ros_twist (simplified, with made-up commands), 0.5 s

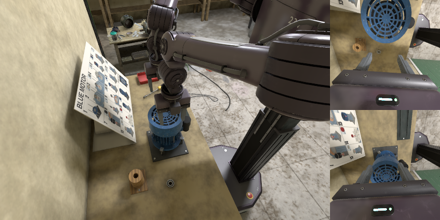R 462 -170 321, 0 1 -100, -100 0 0, 70. L 459 17 321, 0 0 -100, -100 0 0, 70. Base. Camera 564 397 821, -13 -65 -75, -97 24 -3

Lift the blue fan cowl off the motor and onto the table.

right_twist: {linear: {x: 0.000, y: 0.000, z: -0.039}, angular: {x: 0.00, y: 0.00, z: 0.00}}
right_gripper: {position: 0.070}
left_twist: {linear: {x: 0.004, y: -0.005, z: -0.039}, angular: {x: 0.00, y: 0.00, z: 0.00}}
left_gripper: {position: 0.070}
cmd_vel: {linear: {x: 0.000, y: 0.000}, angular: {z: 0.000}}
